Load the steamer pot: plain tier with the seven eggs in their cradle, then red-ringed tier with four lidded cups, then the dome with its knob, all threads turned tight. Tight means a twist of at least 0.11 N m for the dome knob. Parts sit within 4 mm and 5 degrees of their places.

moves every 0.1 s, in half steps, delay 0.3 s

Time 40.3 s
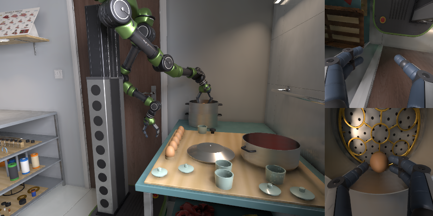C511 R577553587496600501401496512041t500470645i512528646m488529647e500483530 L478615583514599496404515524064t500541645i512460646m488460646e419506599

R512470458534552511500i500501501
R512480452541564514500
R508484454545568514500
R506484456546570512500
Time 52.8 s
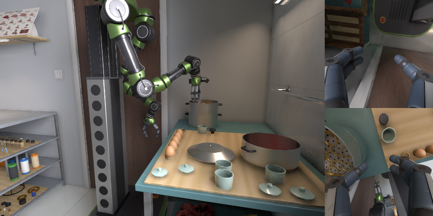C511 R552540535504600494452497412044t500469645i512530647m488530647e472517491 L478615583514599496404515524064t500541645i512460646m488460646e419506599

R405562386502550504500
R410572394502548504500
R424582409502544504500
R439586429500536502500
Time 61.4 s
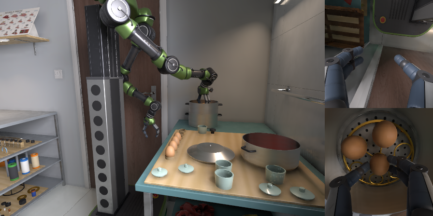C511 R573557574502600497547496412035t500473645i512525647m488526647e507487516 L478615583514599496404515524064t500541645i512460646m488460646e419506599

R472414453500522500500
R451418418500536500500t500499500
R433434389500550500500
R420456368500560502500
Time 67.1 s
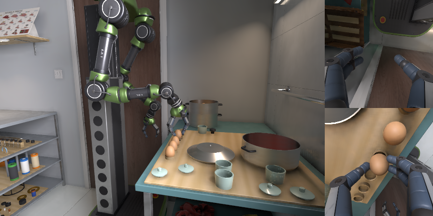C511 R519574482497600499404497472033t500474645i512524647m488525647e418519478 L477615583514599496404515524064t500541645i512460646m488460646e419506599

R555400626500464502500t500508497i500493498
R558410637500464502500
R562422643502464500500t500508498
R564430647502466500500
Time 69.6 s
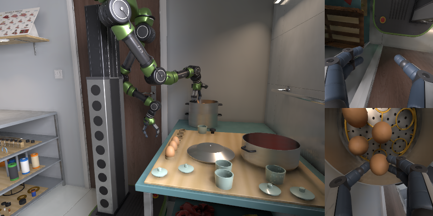C511 R563550585498600497440496420032t500474645i512523647m488525646e489502516 L478615583514599496404515524064t500541645i512460646m488460646e419506599

hold
hold
R498498498500498500500
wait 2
R498502496
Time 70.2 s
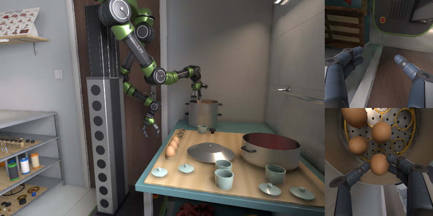C511 R563550584498600497440496420032t500474645i512523647m488525646e489502516 L478615583514599496404515524064t500541645i512460646m488460646e419506599

R496510494
R496526494
R496538496
R498540498
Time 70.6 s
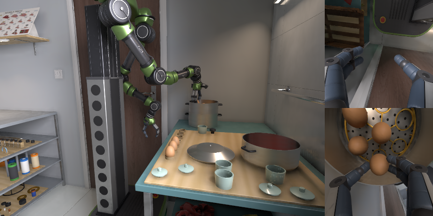C511 R563550584498600497440496420032t500474645i512523647m488525646e489502516 L478615583514599496404515524064t500541645i512460646m488460646e419506599

R498532498
R498518500
hold
hold
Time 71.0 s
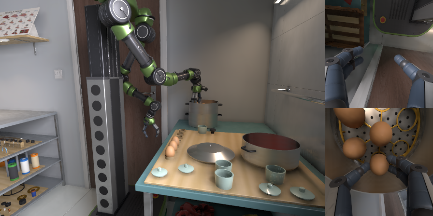C511 R563557584497600497440496420032t500474645i512523647m488525646e488503515 L478615583514599496404515524064t500541645i512460646m488460646e419506599

hold
R498502498t500504499i500497499m500496499
R498500498t500499500i500499500m500499500
Rt500498500i500501500m500501500
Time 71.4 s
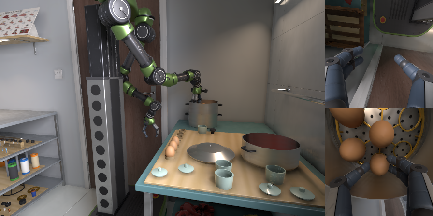C511 R563558584498600497440496420032t500474645i512523646m488525646e488503515 L477615583514599496404515524064t500541645i512460646m488460646e419506599

R498496498t500497500i500503500m500503500
R496476498t500497500i500504500m500504500
R494450494i500503500m500503500
R487424473500502500500i500503500
R476412445500506500500
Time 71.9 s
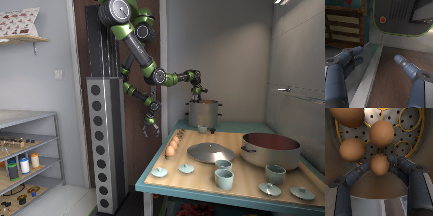C511 R563558584498600497440496420037t500472645i512526647m488527646e488503515 L478615583514599496404515524064t500541645i512460646m488460646e419506599

R462418408500508500500i500502500
R447434378500512500500t500499500
R438456355500514500500
R435474345498516502500
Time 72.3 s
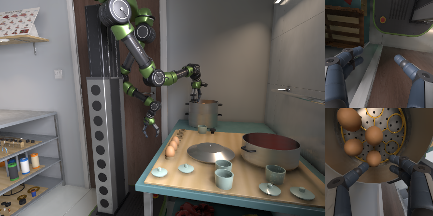C511 R561545579498600497439497421041t500470645i512529647m488529646e487505513 L478615583514599496404515524064t500541645i512460646m488460646e419506599

R435490343498518502500
R435500343498518502500
R435508343498522502500
R433514343498524502500
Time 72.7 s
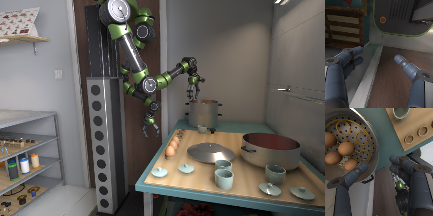C511 R550538552498600498432497427043t500469645i512530647m488529646e473516497 L477615583514599496404515524064t500541645i512460646m488460646e419506599

R433520345498526502500
R435526345498528500500
R435532345498532500500
R437538347498536500500
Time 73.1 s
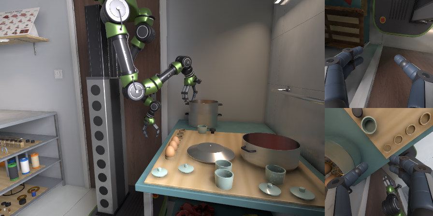C511 R541539529498600498424497435043t500469645i512530647m488529646e461521486 L477615583514599496404515524064t500541645i512460646m488460646e419506599

R436544349498540502500
R438550351498542502500
R438558353498546502500
R440566359498548500500
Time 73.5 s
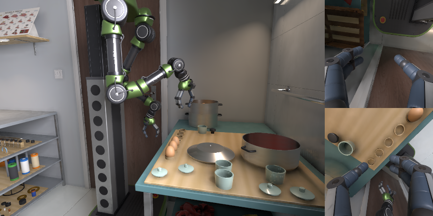C511 R530545502497600499413497451043t500469645i512530647m488529646e441522477 L477615583514599496404515524064t500541645i512460646m488460646e419506599

R445574374498546500500
R455580394496540500500
R469576427496528500500
R482566455496518500500
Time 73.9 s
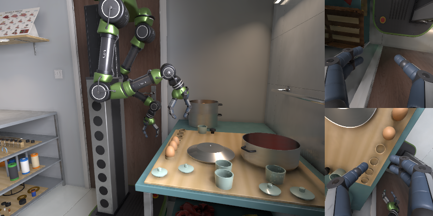C511 R518556475496600501402497479043t500469645i512530647m488529646e420519480 L477615583515599496404515524064t500541645i512460646m488460646e419506599

R491544480
R496522492498504500500
hold
hold
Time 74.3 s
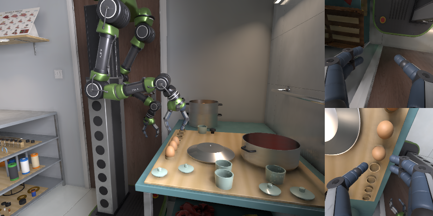C511 R514567466496600500400496492043t500469645i512530647m488529646e415518485 L477615583515599496404515524064t500541645i512460646m488460646e419506599

hold
hold
hold
R502500500
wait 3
R500520502t500497501i500503500m500504500
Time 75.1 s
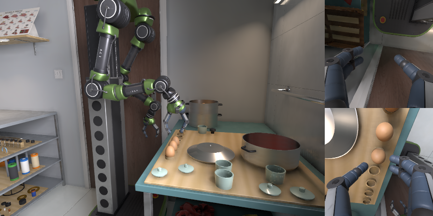C511 R514568465496600499400496493043t500469645i512530647m488529646e415518485 L477615583514599496404515524064t500541645i512460646m488460646e419506599

R500538502
R500550502i500503500m500503500
R500546500
R500542500
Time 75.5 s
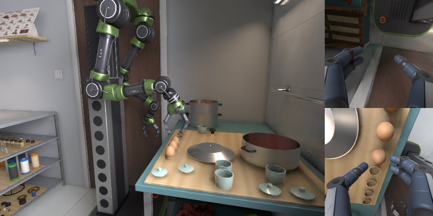C511 R514571466496600499400496493047t500467646i512531647m488532646e415518485 L477615583515599496404515524064t500541645i512460646m488460646e419506599

R500538500
R500528500
hold
hold
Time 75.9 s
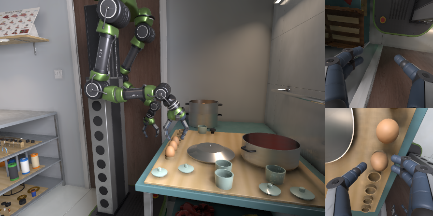C511 R514578466496600499400496493048t500467646i512533647m488533646e415518485 L477615583515599496404515524064t500541645i512460646m488460646e419506599

hold
Rt500505500i500496500m500496500
Rt500506500i500495500m500495500
Ri500495500
Rt500506500i500495500m500495500
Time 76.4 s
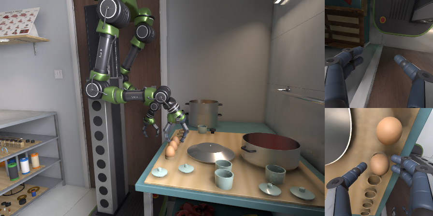C511 R514580466496600499400496493048t500467646i512533647m488533646e415518485 L477615583514599496404515524064t500541645i512460646m488460646e419506599

Rt500506500i500495500m500495500
Rt500506500i500495500m500495500
Rt500501499i500495500m500501500
Rt500504498i500498499m500498499
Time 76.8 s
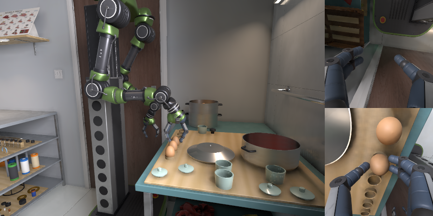C511 R514580466496600499400496493036t500473646i512527647m488527647e415518485 L477615583514599496404515524064t500541645i512460646m488460646e419506599

Rt500508498i500496499m500495499
Rt500510497i500495498m500493498
R500496500t500508498m500494499
R500474500t500507498
R502450506500496500500
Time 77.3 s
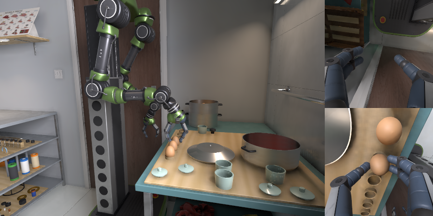C511 R514580466496600499400496493034t500475646i512525647m488527647e415518485 L477615583515599496404515524064t500541645i512460646m488460646e419506599

R509428524500484500500
R520420547500468500500
R535416576500448500500
R544416600502434502500t500508498i500494499m500493499
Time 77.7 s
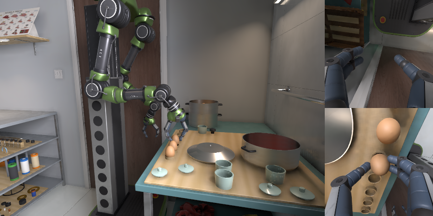C511 R515575466497600499400497492033t500476645i512525646m488527647e415518484 L477615583514599496404515524064t500541645i512460646m488460646e419506599

R551420616502424502500i500493498m500492498
R555424626502420502500t500509497
R558428633502420500500
R558430639502420500500
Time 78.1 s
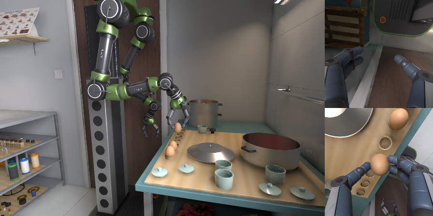C511 R519563477497600498406497467033t500476645i512525646m488527647e420519480 L477615583515599496404515524064t500541645i512460646m488460646e419506599

R560434643502422500500t500509498
R560438645502424500500
R562442647502426502500
R564446649502428502500
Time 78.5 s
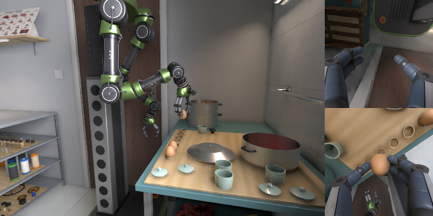C511 R530549502498600496435496424032t500476645i512525646m488526647e443522478 L477615583514599497404515524064t500541645i512460646m488460646e419506599

R564452649502430502500
R564458651502432500500
R564468651502434500500
R564478651502436500500
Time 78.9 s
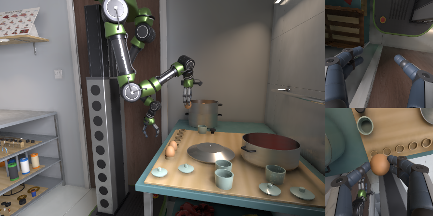C511 R541540526499600495473495404032t500476645i512525646m488526647e466519487 L477615583514599497404515524064t500541645i512460646m488460646e419506599

R560498645502442500500
R554518632504448500500
R542548600502462500500
R527568565502474498500
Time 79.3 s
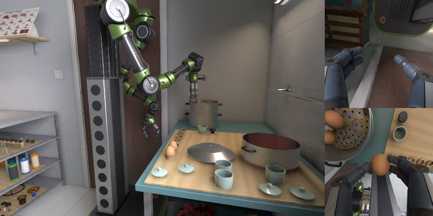C511 R550535549500600495507495400032t500476645i512525646m488526647e482513497 L478615583514599496404515524064t500541645i512460646m488460646e419506599

R513576531502486498500
R504568510
R498546500
hold
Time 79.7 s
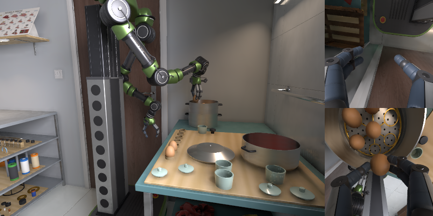C511 R559541568500600495532495405032t500476645i512525646m488526647e493503509 L478615583514599496404515524064t500541645i512460646m488460646e419506599

R498506498
hold
hold
hold
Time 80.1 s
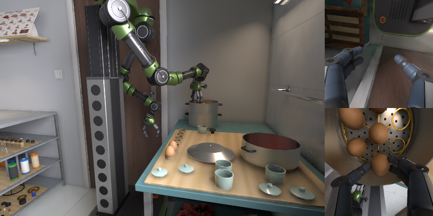C511 R559550570501600496535496406032t500476645i512525646m488526647e493503509 L478615583514599496404515524064t500541645i512460646m488460646e419506599

hold
R496496496
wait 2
R496498498
hold
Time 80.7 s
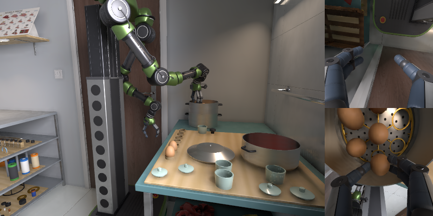C511 R559550570501600496535496406032t500476645i512525646m488526647e492503509 L478615583514599496404515524064t500541645i512460646m488460646e419506599

hold
R498502502
R496508504
R496524504
R498536502
R498540500
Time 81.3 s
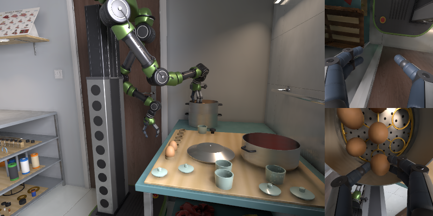C511 R559551570501600496535496406032t500476645i512525646m488526647e492503509 L478615583514599496404515524064t500541645i512460646m488460646e419506599

R498532498
R498518498
hold
hold
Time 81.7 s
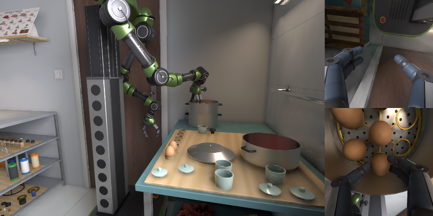C511 R559557571501600496535496406032t500476645i512525646m488526647e492503509 L478615583514599496404515524064t500541645i512460646m488460646e419506599

hold
R498502498t500506498i500495499m500494498
R496498498t500502500i500498500m500498500
Rt500499500i500501500m500501500
R496494498t500498500i500502500m500502500
R498474498t500497500i500503500m500503500
R498448498t500496500i500504500m500504500
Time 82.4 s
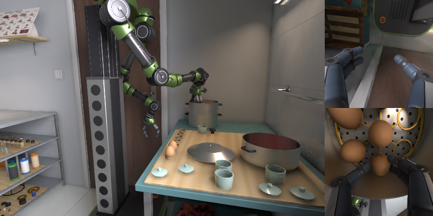C511 R559558571501600497535496406034t500475646i512526646m488527647e492503509 L478615583514599496404515524064t500541645i512460646m488460646e419506599

R498420496500502500500t500496500i500503500m500502500
R494410490500504500500
R484418463500514500500t500498500m500499500
R471436433500524500500
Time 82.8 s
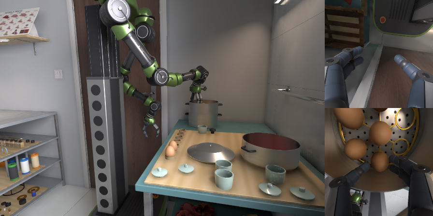C511 R559553571501600497535496406040t500472646i512529646m488530646e492503509 L478615583514599496404515524064t500541645i512460646m488460646e419506599

R455460394500538500500
R444478365500550500500
R437494347500558502500
R433504341500564502500
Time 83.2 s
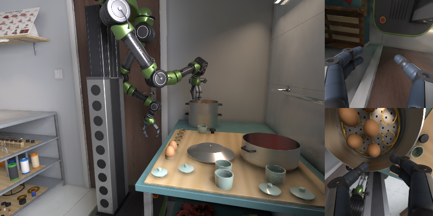C511 R556540564501600497526496404043t500469646i512530646m488530646e490505506 L478615583514599496404515524064t500541645i512460646m488460646e419506599

R433512339498568502500
R433518339498570502500
R433524339498572502500
R433528341498574500500
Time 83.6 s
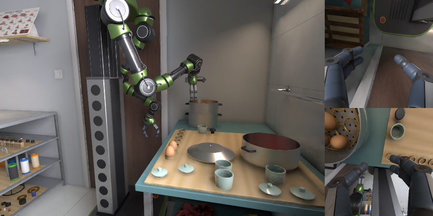C511 R546538539500600497492497400043t500469646i512530646m488530646e475516492 L478615583514599496404515524064t500541645i512460646m488460646e419506599

R435532341498578500500
R435534343498582500500
R437538345498584500500
R438540351498586500500
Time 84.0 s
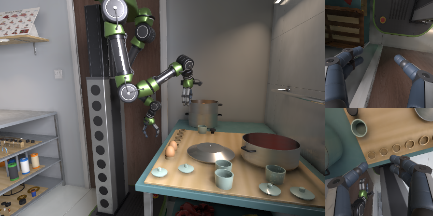C511 R534543508498600498447497415043t500469646i512530646m488530646e449522479 L477615583514599496404515524064t500541645i512460646m488460646e419506599

R440544355498586500500
R442546359498586502500
R444552363498586502500
R448556370496584502500
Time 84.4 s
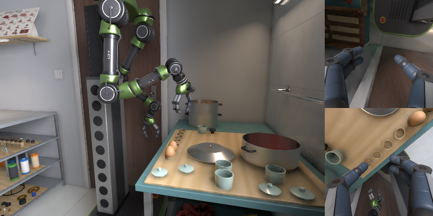C511 R525548485497600499416497446043t500469646i512530646m488530646e433522478 L477615583514599496404515524064t500541645i512460646m488460646e419506599

R451560382496578500500
R458564398496570500500
R469562425496552500500
R480556451496534502500
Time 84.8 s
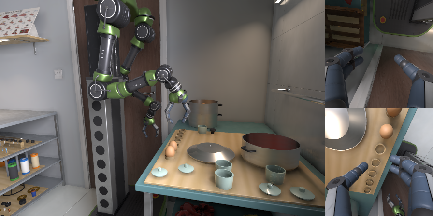C511 R515557463496600501400496493043t500469646i512530646m488530646e420519484 L477615583515599496404515524064t500541645i512460646m488460646e419506599

R489538474
R494520490498506500500
R498508496
hold
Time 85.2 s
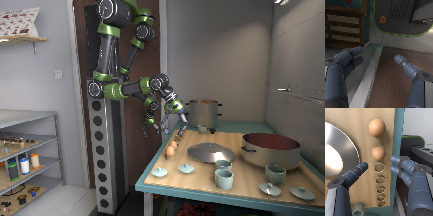C511 R510566450496600501403496522043t500469646i512530646m488530646e418518490 L477615583515599496404515524064t500541645i512460646m488460646e419506599

hold
hold
hold
R502500500
R502500502
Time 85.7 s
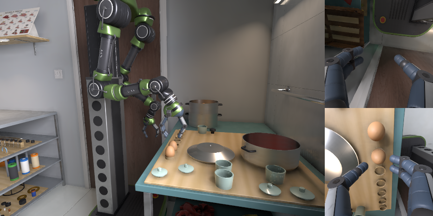C511 R510568450497600501403497524043t500469646i512530646m488530646e417518491 L477615583514599496404515524064t500541645i512460646m488460646e419506599

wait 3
R500520500t500497500i500503500m500503500
R500538502
R500550502
R500546502
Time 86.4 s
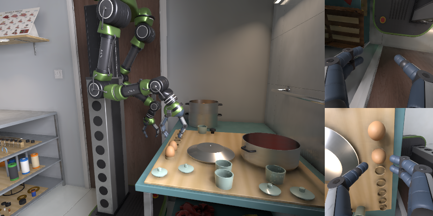C511 R510568450497600501403497524043t500469646i512530646m488530646e417518491 L477615583514599496404515524064t500541645i512460646m488460646e419506599

R500542500
R500538500
R500526500
R500514500
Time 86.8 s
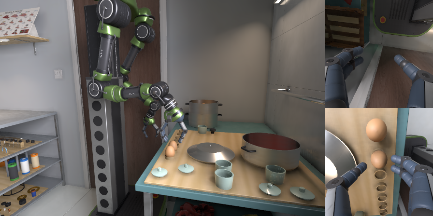C511 R510576450496600501403496524049t500466646i512533646m488532646e417518491 L477615583514599496404515524064t500541645i512460646m488460646e419506599

hold
hold
hold
Rt500504500i500496500m500496500
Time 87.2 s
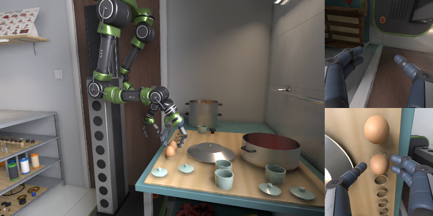C511 R510580450497600501403497524049t500466646i512533646m488532646e417518491 L477615583514599496404515524064t500541645i512460646m488460646e419506599

Rt500505500i500495500m500495500
Rt500505500
Rt500505500i500495500m500495500
Rt500505500i500495500m500495500
Rt500505500i500495500m500495500
Rt500501500i500495500m500501500
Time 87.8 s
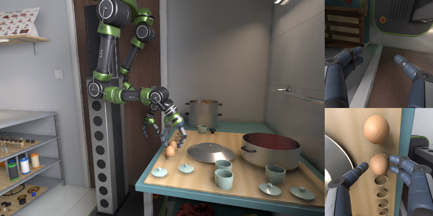C511 R510580450497600501403497524041t500470646i512529646m488529646e417518491 L477615583514599496404515524064t500541645i512460646m488460646e419506599

Rt500502500i500499500m500499500
Rt500506498i500497499m500496499
Rt500509497i500495498m500493498
R500496500t500507498i500496499m500494499
R500476502i500495499
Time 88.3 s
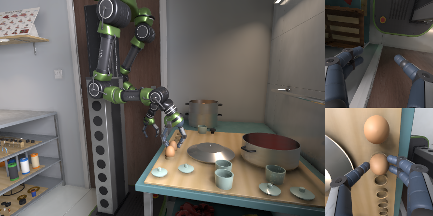C511 R510580450497600501403497524035t500473646i512525647m488527647e417518491 L477615583515599496404515524064t500541645i512460646m488460646e419506599

R504450506500498500500m500494499
R515426523500490500500
R530416545500480500500
R551412574500466500500
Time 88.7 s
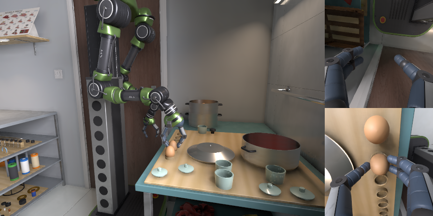C511 R510579450497600501403497524033t500475645i512525647m488526647e417518491 L477615583514599496404515524064t500541645i512460646m488460646e419506599

R566412597500458500500t500507498i500494498m500493498
R575416613502452502500t500508498m500492498
R579422622502452502500t500509498i500493498
R581430628502454500500
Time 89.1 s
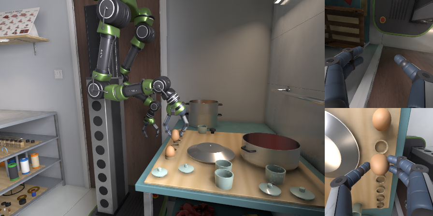C511 R514566456497600500401497514033t500475645i512525647m488526647e418518487 L477615583515599496404515524064t500541645i512460646m488460646e419506599

R582434630502458500500
R584438632502460500500
R584442632502462500500
R584448632502466500500
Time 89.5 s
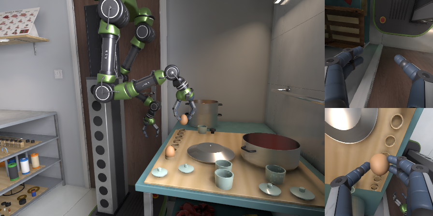C511 R529551479497600498402496483032t500475645i512524646m488526647e434522478 L477615583514599497404515524064t500541645i512460646m488460646e419506599

R586452634502468500500
R586456634502470500500
R588460636502472500500
R586466636502476500500
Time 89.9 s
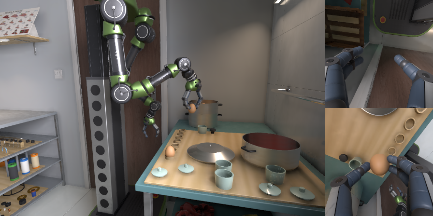C511 R542543499497600498407496464032t500475645i512524646m488526647e450522479 L477615583514599497404515524064t500541645i512460646m488460646e419506599

R588472636502478500500
R588480638502480498500
R588490638502480498500
R586508636502482498500
